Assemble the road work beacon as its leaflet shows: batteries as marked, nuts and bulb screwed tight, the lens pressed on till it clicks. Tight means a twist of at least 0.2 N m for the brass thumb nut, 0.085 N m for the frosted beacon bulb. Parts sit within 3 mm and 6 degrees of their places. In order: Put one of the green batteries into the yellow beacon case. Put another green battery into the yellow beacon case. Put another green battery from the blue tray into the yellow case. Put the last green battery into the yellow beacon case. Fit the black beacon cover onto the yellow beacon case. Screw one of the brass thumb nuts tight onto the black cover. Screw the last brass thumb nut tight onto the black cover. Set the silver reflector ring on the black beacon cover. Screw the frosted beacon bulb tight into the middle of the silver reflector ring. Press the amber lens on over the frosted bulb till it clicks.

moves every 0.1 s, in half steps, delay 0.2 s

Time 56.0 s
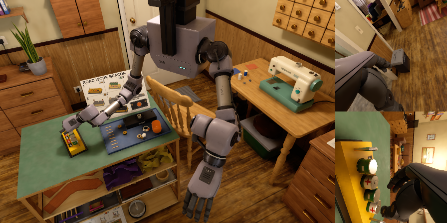C540 R338733498443567548435498424041t515519624i523575626m505575625r489540566l473537559e436697551 L516661342500600500557500582096t515512623i526395624m505394625r484394622l460398603e555667416

R500446500e498456501 L500448500e497452497
R500452500e500458500 L500452500e498454499
R500456500e500456500 L500456500e500456500
R500464500e499458498 L500462500e501460502
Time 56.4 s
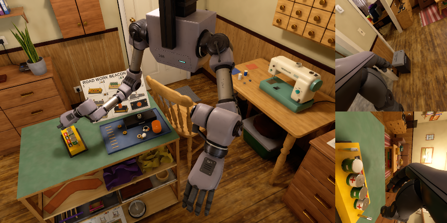C540 R338722497443567548435498424041t515519624i523575626m505575625r489540566l473537559e436688551 L516650342500600500557500582096t515512623i526395624m505394625r484394622l460398603e555657415

R500472500e501458498 L500472500e503464505
hold
hold
hold
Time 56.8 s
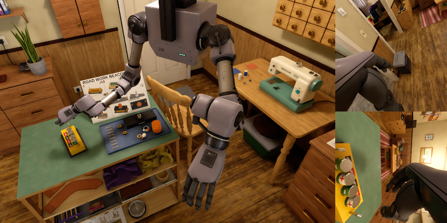C540 R338717497443567548434498424041t515519624i523575626m505575625r489540566l473537559e436680551 L516644342500600500557500582096t515512623i526395624m505394625r484394622l460398603e555650416

hold
hold
B500500498
B502500488
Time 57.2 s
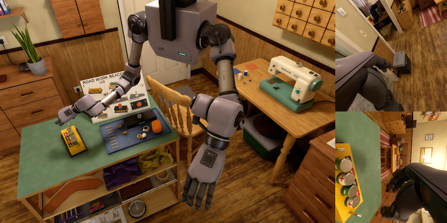C540 R338717497443567548435498424041t515519624i523575626m505575625r489540566l473537559e436680551 L516644342500600500557500582096t515512623i526395624m505394625r484394622l460398603e555650416

B506501471
R498498501 B509502453
B512502440
B512502437
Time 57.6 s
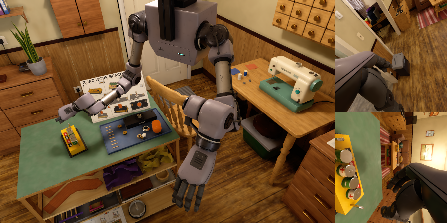C540 R336717509447567552429498430041t515519624i523575626m505575625r489540566l473537560e438680555 L502644340500600500563500578096t515512623i526395624m505394625r484394622l460398603e546650411

B511502440
B509502452
B506502468
hold
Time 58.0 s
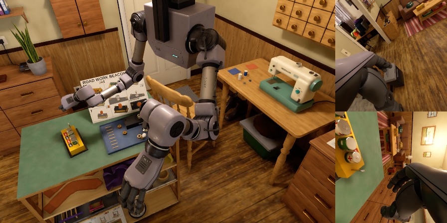C540 R334717534456567560418498442041t515519624i523575626m505575625r489540566l473537560e442680563 L469644341500600500575500566096t515512623i526395624m505394625r484394622l460398603e524650403

hold
hold
hold
hold
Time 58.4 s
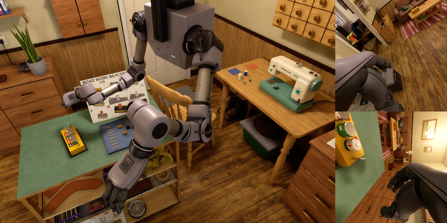C540 R334717537458567561417498444041t515519624i523575626m505575625r489540566l473537560e442680564 L465644341500600500576500565096t515512623i526395624m505394625r484394622l460398603e522650402

hold
R531492506498490492500t500498500i500502500m500502500
R563484512495480483500i500501500
R583484517494474477500t500495500i500504500m500505500
R580490512494472477500t500499500i500501500m500501500
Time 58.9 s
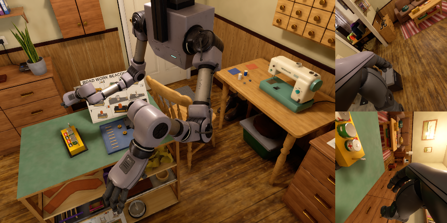C540 R338716538457569558420501440043t515518624i523576626m505576625r489540566l473537560e447681570 L465644341500600500576500565096t515512623i526395624m505394625r484394622l460398603e522650402

R581496510494470477500t500496500i500504500m500503500
R582502512494472477500t500499500i500501500m500501500
R584506511494472477500t500495500i500504500m500504500
R583512509493470475500t500499500i500501500m500501500
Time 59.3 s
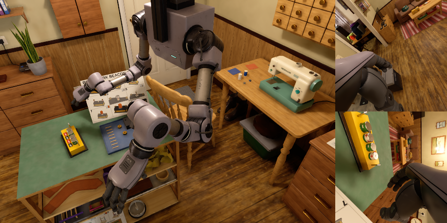C540 R355714540458578547434510425050t515514624i523579626m505579625r489540566l473537560e455677586 L465644341500600500576500565096t515512623i526395624m505394625r484394622l460398603e522650402

R582516505493470475500t500496500i500504500m500504500
R580516506494470477500t500499500i500501500m500501500
R583518503494470477500t500496500i500504500m500504500
R584520505494470477500t500499500i500501500m500501500
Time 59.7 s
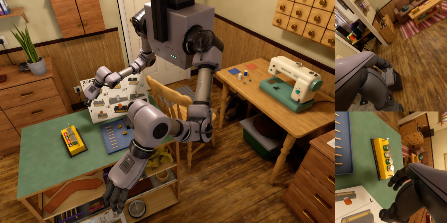C540 R372717541463586536454516413056t515511624i524582626m505583625r489540566l473537560e460670601 L465644341500600500576500565096t515512623i526395624m505394625r484394622l460398603e522650402

R583522503494470477500t500496500i500504500m500504500
R583522503494468477500t500498500i500501500m500501500
R584524499492468477500t500495500i500504500m500504500
R582524497492470477500t500498500i500502500m500502500
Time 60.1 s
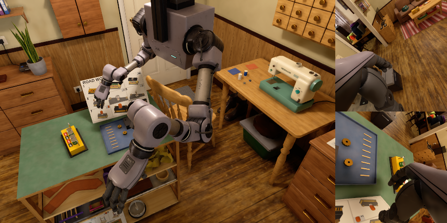C540 R390721542470592525477518404062t515508624i524585626m505586625r489540566l473537560e464662612 L465644341500600500576500565096t515512623i526395624m505394625r484394622l460398603e522650402

R586526498492470477500t500496500i500505500m500505500
R586528498492468479500t500499500i500502500m500502500
R588532498492468479500t500495500i500504500m500504500
R588534496492468479500t500498500i500502500m500502500
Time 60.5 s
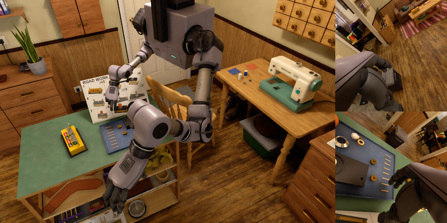C540 R408726541479597515501515401070t515505624i524589626m505590625r489540566l473537560e468657616 L465644341500600500576500565096t515512623i526395624m505394625r484394622l460398603e522650402

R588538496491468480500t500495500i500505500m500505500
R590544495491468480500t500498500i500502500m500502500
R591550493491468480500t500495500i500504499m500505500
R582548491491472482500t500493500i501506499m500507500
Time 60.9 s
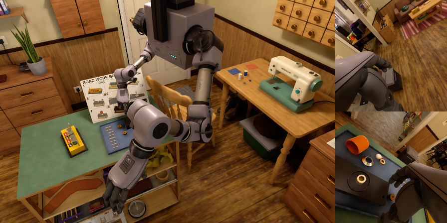C540 R426734540490599505526508404078t515500624i525594626m505594625r489540566l473537560e477659614 L465644341500600500576500565096t515512623i526395624m505394625r484394622l460398603e522650402

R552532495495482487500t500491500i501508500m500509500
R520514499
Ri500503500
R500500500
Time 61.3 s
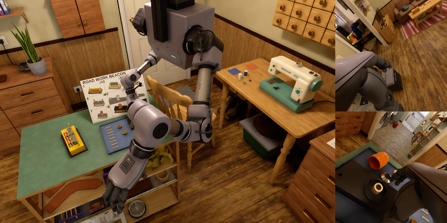C540 R441742538500600500542500409095t515492624i526602625m505602625r489540566l473537560e483662609 L465644341500600500576500565096t515512623i526395624m505394625r484394622l460398603e522650402

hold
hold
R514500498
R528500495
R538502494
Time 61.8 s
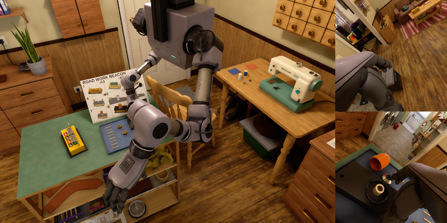C540 R441742538500600500542500409096t515490624i526603625m505603625r489540566l473537560e484662608 L465644341500600500576500565096t515512623i526395624m505394625r484394622l460398603e522650402

R533500493
R522500496
hold
R500500500
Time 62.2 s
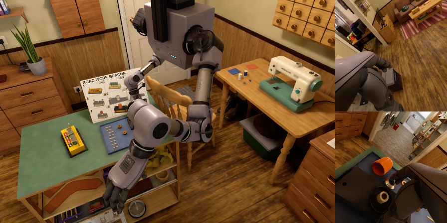C540 R448742537500600500541500409096t515490624i526603625m505603625r489540566l473537560e492662605 L465644341500600500576500565096t515512623i526395624m505394625r484394622l460398603e522650402

hold
hold
hold
hold
R502500499
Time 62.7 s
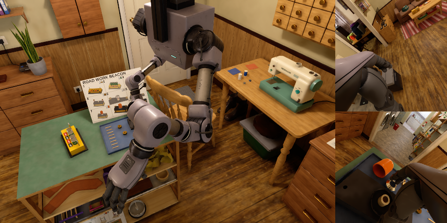C540 R448742537500600500541500409096t515490624i526603625m505603625r489540566l473537560e492662605 L465644341500600500576500565096t515512623i526395624m505394625r484394622l460398603e522650402

hold
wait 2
R500520500
R500538500
R499546498
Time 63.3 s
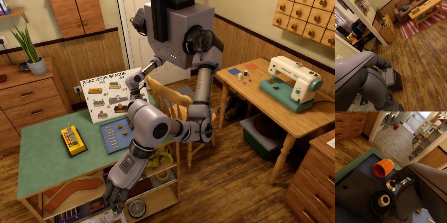C540 R448742537500600500542500409096t515490624i526603625m505603625r489540566l473537560e492662604 L465644341500600500576500565096t515512623i526395624m505394625r484394622l460398603e522650402

R498540501501498502500
R500532500
R500524500t500503501i500499500m500499500
R500512500500502500500t500507501i500496500m500495500
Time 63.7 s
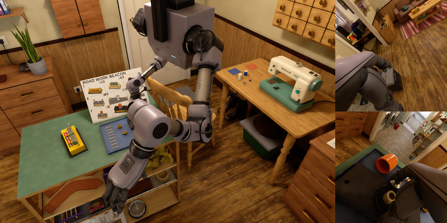C540 R448751537500600500542500409096t515490624i526603625m505603625r489540566l473537560e492666600 L465644341500600500576500565096t515512623i526395624m505394625r484394622l460398603e522650402

Ri500496500
R500500500i500495500m500495500
Rt500503499i500495500m500495500
R500500500i500495500m500495500
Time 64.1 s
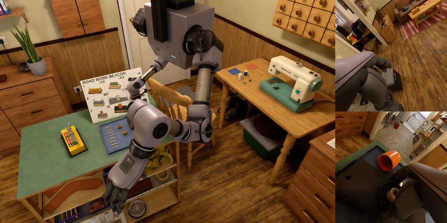C540 R448753537500600500541500409087t515497625i525599625m505599625r489540566l473537560e492666599 L465644341500600500576500565096t515512623i526395624m505394625r484394622l460398603e522650402

Rt500499500i500495500m500495500
Rt500502500i500499500m500499500
Rt501515501i500496501m500496500r500500499l500500499
Rt501527500i499491501m500491499r500500497l500500497
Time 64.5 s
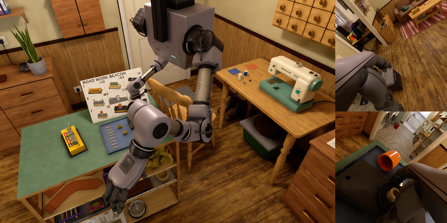C540 R448753537500600500541500409082t515496624i525594625m505594625r489540566l473537560e492666599 L465644341500600500576500565096t515512623i526395624m505394625r484394622l460398603e522650402

Rt501533499i499485501m500486499
Rt501531499i499484501m500485499r500500497l500500497
Rt502531498i499483500m500484498r500500497l500500498
R500496500500498500500l500500498
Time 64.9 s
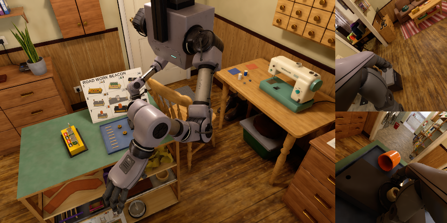C540 R448753537500600500541500409078t514501625i525594626m505595625r489540563l473537557e492666599 L465644341500600500576500565096t515512623i526395624m505394625r484394622l460398603e522650402

R498482501m500484499r500500497l500500498
R495464497500502500500
R481454492500508500500r500501497l500501498
R465454486500512500500
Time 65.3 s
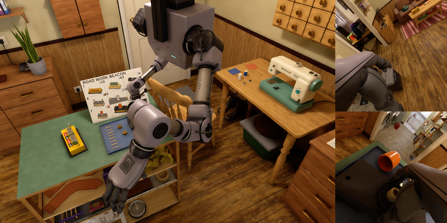C540 R448751537500600500542500409078t514501625i525594625m505594625r489540559l473537554e492665601 L465644341500600500576500565096t515512623i526395624m505394625r484394622l460398603e522650402

R443460478500520500500
R424468470500528500500t503531498r500501499l500501499
R407474462500534500500
R401478460500536500500
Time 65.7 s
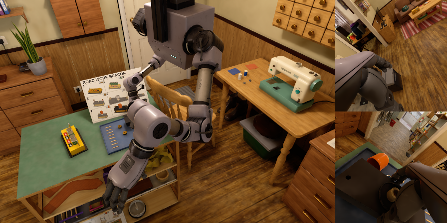C540 R439742534500600500531500405078t514501625i525594625m505594625r488541557l473538553e485666603 L465644341500600500576500565096t515512623i526395624m505394625r484394622l460398603e522650402

R399480460498538501500r500501499l500501499
R399480460499538502500
R396480459501538502500
R396480459500538500500
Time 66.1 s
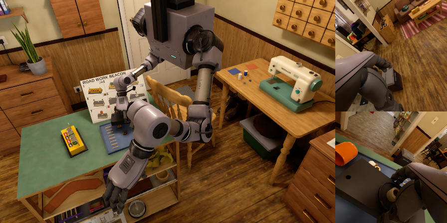C540 R419738526500600500505500400078t515501625i525594625m505594625r488543556l472540551e473671599 L465644341500600500576500565096t515512623i526395624m505394625r484394622l460398603e522650402

R396480459500538500500
R399480460501538502500
R398480458501540502500
R398480458501538502500
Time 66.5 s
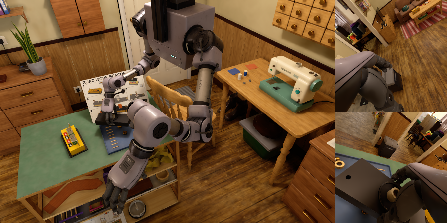C540 R397734517501600500478500402078t515501625i525594625m505594625r488543556l472540551e462677589 L465644341500600500576500565096t515512623i526395624m505394625r484394622l460398603e522650402

R396480459501538502500
R398480458501538502500
R398480458501538502500
R396480459501538502500
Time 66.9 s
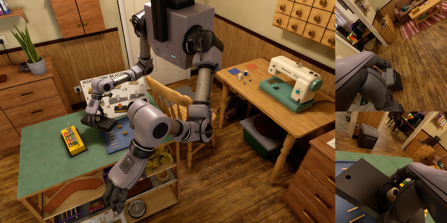C540 R376730509501600500452500412078t515501625i525594625m505594625r488543556l472540551e451680574 L465644341500600500576500565096t515512623i526395624m505394625r484394622l460398603e522650402

R396480459501538502500
R398482458501538502500
R409488462501534502500
R425498468501528502500
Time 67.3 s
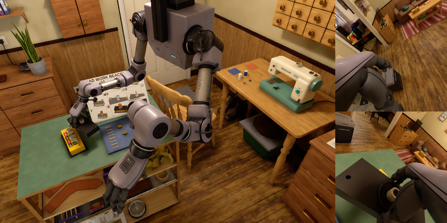C540 R354726500501600499430500429078t515501625i525594625m505594625r488543556l472540551e438680558 L465644341500600500576500565096t515512623i526395624m505394625r484394622l460398603e522650402

R447514479502520501500
R467524486502514501500
R483520492
hold
